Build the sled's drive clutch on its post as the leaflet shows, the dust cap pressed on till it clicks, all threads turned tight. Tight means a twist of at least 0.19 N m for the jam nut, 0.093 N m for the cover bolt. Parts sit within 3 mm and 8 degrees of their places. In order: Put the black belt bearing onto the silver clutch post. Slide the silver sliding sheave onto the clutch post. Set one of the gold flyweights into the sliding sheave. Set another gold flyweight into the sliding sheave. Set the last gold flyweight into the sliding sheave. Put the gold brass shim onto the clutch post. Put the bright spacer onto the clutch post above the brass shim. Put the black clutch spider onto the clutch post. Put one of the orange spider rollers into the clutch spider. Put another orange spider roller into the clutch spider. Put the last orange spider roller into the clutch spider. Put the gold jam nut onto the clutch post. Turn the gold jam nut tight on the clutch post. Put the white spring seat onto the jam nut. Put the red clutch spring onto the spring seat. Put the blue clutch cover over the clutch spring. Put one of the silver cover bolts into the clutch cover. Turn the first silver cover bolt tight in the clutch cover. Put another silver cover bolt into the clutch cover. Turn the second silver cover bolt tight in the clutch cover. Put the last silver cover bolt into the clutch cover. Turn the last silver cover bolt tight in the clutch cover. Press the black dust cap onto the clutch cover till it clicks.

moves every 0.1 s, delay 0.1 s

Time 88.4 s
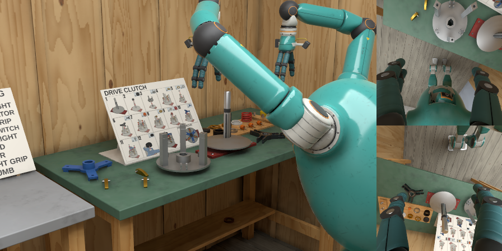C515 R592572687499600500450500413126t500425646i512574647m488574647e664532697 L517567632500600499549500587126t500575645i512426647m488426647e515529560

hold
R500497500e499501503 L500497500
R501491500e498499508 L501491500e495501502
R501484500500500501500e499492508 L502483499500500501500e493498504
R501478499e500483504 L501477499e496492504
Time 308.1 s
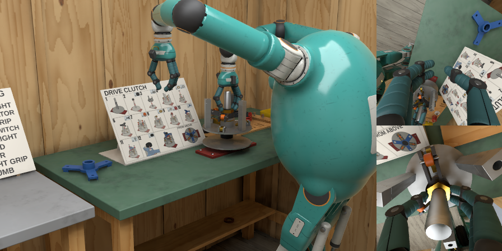C515 R540608713499600500588501548044t500469645i512530646m488529647e598537757 L480575645500600500411500546019t500519645i512483647m488483647e502513574

Rt500511498i500492499m500491498
Rt500521494i500485497m500484496
Rt500527491i500481494m500480494
hold
R500500500i500480494m500480494
R500500500500501499500
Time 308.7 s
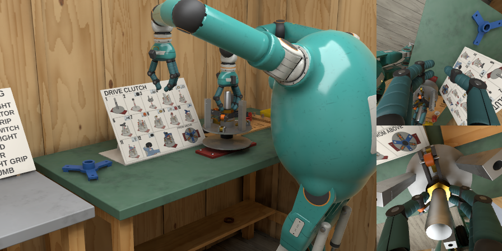C515 R540608713499600500588501548038t500472645i512527646m488527647e598537757 L480575645500600500411500546019t500519645i512483647m488483647e502513574

R500500500500505499500
R500500500500508500500i500481494e499496499
R500500500500507500500
hold
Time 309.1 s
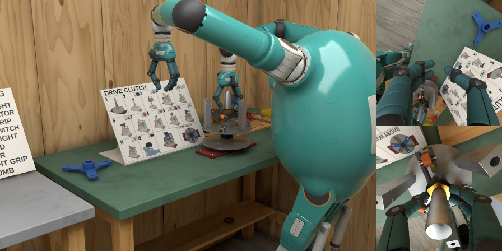C515 R540608712500600500591501540035t500474644i512526646m488526646e598536757 L480575645500600500411500546019t500519645i512483647m488483647e502514574

Rt500520493i500483495
Rt500514495i500488497m500486496
Rt500510497i500492498m500490497
R500505501500505500500t500507498i500494499m500492498
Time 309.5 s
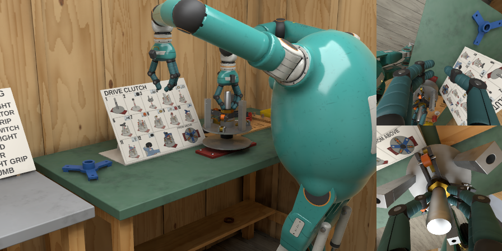C515 R540607712500600500592500540026t500479643i512522645m488523646e598535757 L480575645500600500411500546019t500519645i512483647m488483647e502514574

R500505501500511500500t500505499i500496499m500493499
R500505501500509500500t500504500i500496500m500494499
Rt500503500i500497500
Rt500502500m500495499
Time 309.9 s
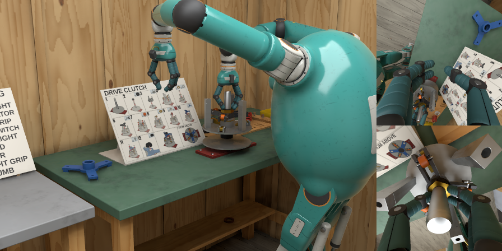C515 R540607712500600500595500531027t500479644i512523645m488524646e598535757 L480575645500600500411500546019t500519645i512483647m488483647e502514574

Rt500501500i500498500m500496499
Ri500499500
R500503501t500497501i500502501m500499500
R500501500500500500500t500490501i500508501m500506500
R500500500t500486501i500512501m500511500
Rt500485502i500512501m500512501
Rm500508500
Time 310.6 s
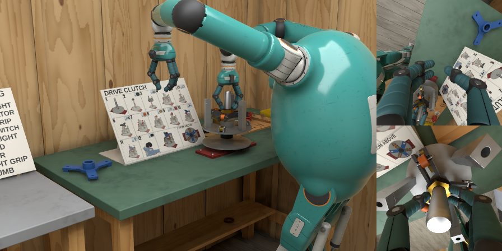C515 R540607712500600499595501531044t500469645i512530646m488530646e598535757 L480575645500600500411500546019t500519645i512483647m488483647e502514574

Rt500496500
R500501500500499500500t500499500i500501500
R500503501500491500500
R499505502500484500500t500503500i500496500m500497500
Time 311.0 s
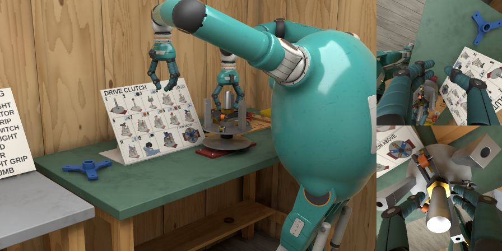C515 R540607712500600500594501533055t500463645i512535647m488535646e598536757 L480575645500600500411500546019t500519645i512483647m488483647e502514574

R499504502500487500500t500512500i500489500m500489500
Rt500506499i500496499m500496499
Rt500502500i500498500m500498500
Rt500501500i500499500m500499500
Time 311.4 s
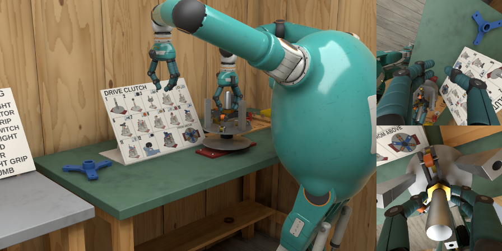C515 R539608713499600500589501546043t500469645i512530646m488530646e598537757 L480575645500600500411500546019t500519645i512483647m488483647e502514574

Rt500511498i500492499m500492499
Rt500520494i500484496m500485497
Rt500526491i500480494m500481495
hold
Ri500480494m500481494
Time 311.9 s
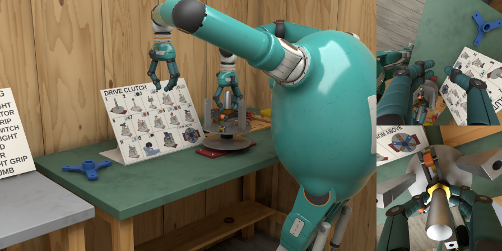C515 R539608713499600500589501546038t500473645i512528646m488527646e598537757 L480575645500600500411500546019t500519645i512483647m488483647e502514574

hold
R501500500500504499500
R501500500500509499500
R500501500501507500500
hold
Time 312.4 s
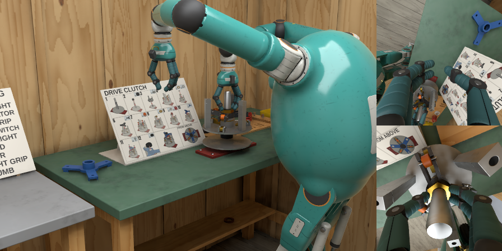C515 R540607713500600500592500539026t500480643i512522645m488523645e598536757 L480575645500600500411500546019t500519645i512483647m488483647e502513574

R500504500t500516494i500487496m500486496
Rt500512496i500490498m500489498
R500504500499501500500t500509498i500492499m500492499
R500504500499503500500t500507498i500494499m500493499
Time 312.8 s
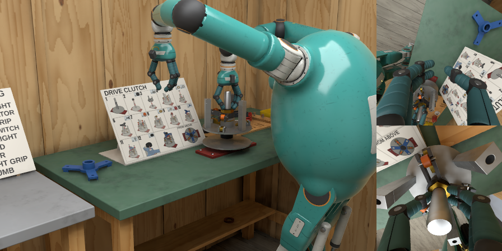C515 R540607713500600500592500539026t500479643i512522645m488524645e598536757 L480575645500600500411500546019t500519645i512483647m488483647e502514574

R500505500500506500500t500505499i500495499m500494499
Rt500503499i500496499m500496499
R500505501500502500500t500502500i500497500m500496500
R500505501t500501500i500498500m500497500
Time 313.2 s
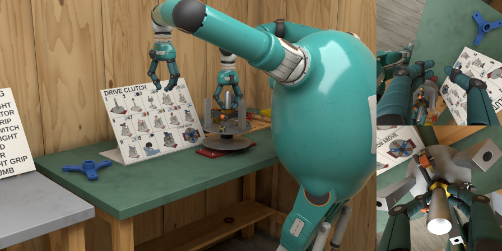C515 R540607712500600500594500534027t500479644i512522646m488524646e598536757 L480575645500600500411500546019t500519645i512483647m488483647e502514574

hold
Rt500501500i500499500m500498500
R500503500t500498501i500502500m500501500
R500501500500500500500t500491502i500508501m500506501e500496499
R500500500t500486502i500512501m500511501
Rt500485502i500512501
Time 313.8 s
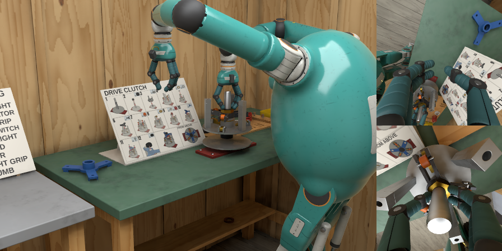C515 R540607712500600500594500534038t500473645i512528646m488529647e598535757 L480575645500600500411500546019t500519645i512483647m488483647e502514574

Rt500489500m500507500
Rt500495500
R500500500500499500500t500499500
R500503500500493500500
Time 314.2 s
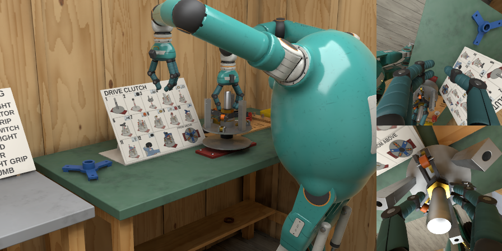C515 R540607712500600500594500534056t500463646i512535647m488535647e598535757 L480575645500600500411500546019t500519645i512483647m488483647e502513574

R500505501500487500500
R500504501500490500500
hold
hold
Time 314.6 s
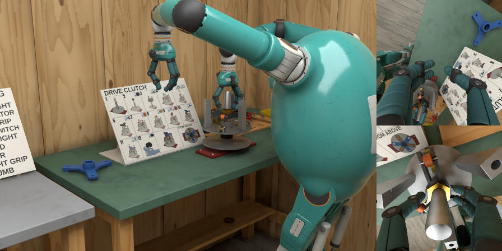C515 R540608713500600500589500546055t500463646i512536647m488535647e598536757 L480575645500600500411500546019t500519645i512483647m488483647e502513574

Rt500504500i500497500m500496500
Rt500512500i500488500m500489500
Rt500506499i500496499m500496499
Rt500502500i500498500m500498500
R500500500t500500499i500499500m500495500
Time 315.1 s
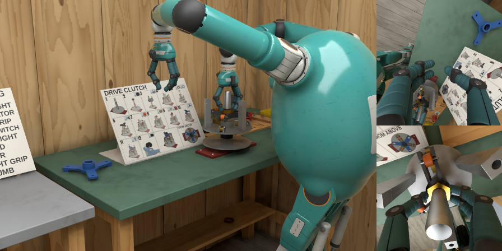C515 R540608713500600500589500546044t500469646i512530646m488530646e598536757 L480575645500600500411500546019t500519645i512483647m488483647e502513574

Rt500511498i500492499m500492499
Rt500521493i500484496m500485496
Rt500527490i500480494m500481494
Rm500481494
Rt500525491m500481494
Rm500480494
R500500500500504500500
